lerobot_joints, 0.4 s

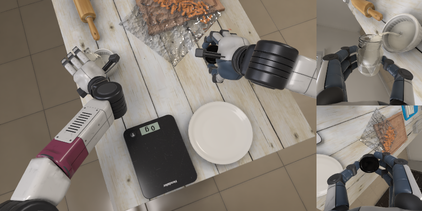R joints 139 46 87 101 86 83 -103, 677 -219 225, 59 3 -81, 76 -38 54, 43, tips 0 -31 144, 23 20 146, 0 30 146, -23 19 146. L joints 139 7 43 78 65 55 -65, 841 124 101, 82 25 -52, -43 -34 -84, 52, tips 0 35 144, 23 -35 146, 0 -34 146, -23 -33 146. Torso joints 119. Camera 407 28 830, 30 -10 -95, -35 -94 -1
{"right_j1.pos": 138.7, "right_j2.pos": 45.8, "right_j3.pos": 87.2, "right_j4.pos": 100.5, "right_j5.pos": 86.2, "right_j6.pos": 82.9, "right_j7.pos": -103.0, "right_grip.pos": 34, "right_thumb_x.pos": 0.0, "right_thumb_y.pos": -30.6, "right_thumb_z.pos": 144.2, "right_index_x.pos": 23.0, "right_index_y.pos": 19.6, "right_index_z.pos": 146.0, "right_middle_x.pos": 0.0, "right_middle_y.pos": 30.1, "right_middle_z.pos": 146.3, "right_ring_x.pos": -23.0, "right_ring_y.pos": 19.2, "right_ring_z.pos": 146.1, "left_j1.pos": 139.4, "left_j2.pos": 6.7, "left_j3.pos": 43.2, "left_j4.pos": 78.0, "left_j5.pos": 65.4, "left_j6.pos": 54.7, "left_j7.pos": -65.2, "left_grip.pos": 41, "left_thumb_x.pos": 0.0, "left_thumb_y.pos": 35.3, "left_thumb_z.pos": 144.3, "left_index_x.pos": 23.0, "left_index_y.pos": -35.0, "left_index_z.pos": 146.3, "left_middle_x.pos": 0.0, "left_middle_y.pos": -34.1, "left_middle_z.pos": 146.3, "left_ring_x.pos": -23.0, "left_ring_y.pos": -33.1, "left_ring_z.pos": 146.3, "t1.pos": 118.9}

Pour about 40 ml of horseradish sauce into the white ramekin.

{"right_j1.pos": 138.7, "right_j2.pos": 45.8, "right_j3.pos": 87.2, "right_j4.pos": 100.6, "right_j5.pos": 86.2, "right_j6.pos": 82.9, "right_j7.pos": -102.9, "right_grip.pos": 22, "right_thumb_x.pos": 0.0, "right_thumb_y.pos": 0.5, "right_thumb_z.pos": 133.1, "right_index_x.pos": 23.0, "right_index_y.pos": 2.9, "right_index_z.pos": 140.0, "right_middle_x.pos": 0.0, "right_middle_y.pos": 9.2, "right_middle_z.pos": 140.4, "right_ring_x.pos": -23.0, "right_ring_y.pos": 2.6, "right_ring_z.pos": 140.0, "left_j1.pos": 138.9, "left_j2.pos": 12.1, "left_j3.pos": 44.9, "left_j4.pos": 82.9, "left_j5.pos": 57.8, "left_j6.pos": 49.9, "left_j7.pos": -51.6, "left_grip.pos": 29, "left_thumb_x.pos": 0.0, "left_thumb_y.pos": 2.2, "left_thumb_z.pos": 133.0, "left_index_x.pos": 23.0, "left_index_y.pos": -17.1, "left_index_z.pos": 142.8, "left_middle_x.pos": 0.0, "left_middle_y.pos": -16.1, "left_middle_z.pos": 142.4, "left_ring_x.pos": -23.0, "left_ring_y.pos": -14.4, "left_ring_z.pos": 142.3, "t1.pos": 119.1}
